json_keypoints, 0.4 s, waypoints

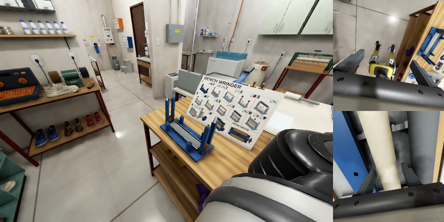R -143 -692 47, 0 0 -100, 1 -100 0, 60. L 403 15 531, 0 0 -100, 0 -100 0, 110. Base. Head -40 34. Camera 108 -57 490, 63 -53 -56, -64 -77 0
{"right": {"points": [-143.0, -692.4, 167.0, -143.2, -652.2, 47.2, -142.5, -731.8, 46.9]}, "left": {"points": [403.3, 15.6, 651.3, 403.4, -49.6, 531.4, 403.3, 80.4, 531.2]}, "base": [0.0, 0.0, 0.000], "head": [-0.698, 0.600]}

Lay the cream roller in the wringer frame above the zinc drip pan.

{"right": {"points": [-143.3, -692.0, 166.9, -143.2, -655.8, 47.0, -143.2, -727.4, 46.8]}, "left": {"points": [403.2, 15.7, 651.3, 403.5, -49.5, 531.4, 403.3, 80.5, 531.2]}, "base": [-0.1, 0.0, 0.000]}
